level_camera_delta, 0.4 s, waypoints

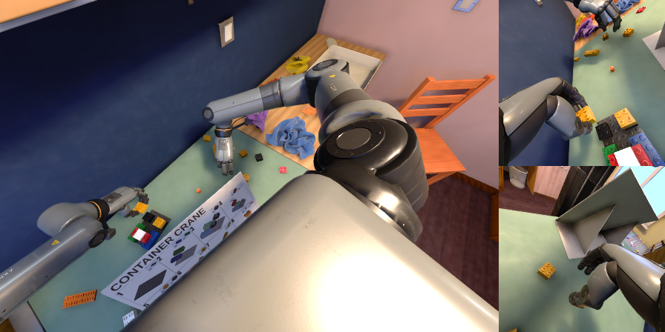R -83 645 387, 0 100 -1, -4 -1 -100, 49, tips 17 14 124, 27 80 125, 6 80 125, -13 40 66. L -393 627 203, -2 100 2, -31 1 -95, 27, tips 17 -23 124, 25 -67 125, 6 -67 124, -13 -42 57. Base. Camera 737, 0 86 51, 100 0 0

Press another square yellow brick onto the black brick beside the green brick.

R501500501499501501500t500500500i500500500m500500500r500500500 L495540487500512500485t501489498i499506499m500505498r500501500 B500500500
